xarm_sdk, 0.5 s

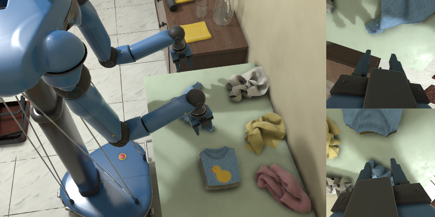R 509 -127 921, 18 0 -98, -95 -27 -17, 50. L 487 239 918, 16 0 -99, -98 -9 -16, 50. Base. Camera 297 -898 2172, 4 58 -81, 99 -13 -5
right.set_servo_cartesian([508.6, -127.4, 920.7, -170.3, -2.7, -74.4])
right.set_gripper_position(449)
left.set_servo_cartesian([487.2, 238.8, 918.2, -170.9, -0.8, -84.8])
left.set_gripper_position(448)
base.move(0.0, 0.0, 0.0)

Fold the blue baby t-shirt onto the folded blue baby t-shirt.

right.set_servo_cartesian([500.9, -116.6, 916.2, -171.8, -5.9, -55.3])
right.set_gripper_position(432)
left.set_servo_cartesian([466.6, 212.8, 908.2, -172.9, -1.5, -78.8])
base.move(0.1, 0.2, 0.0)
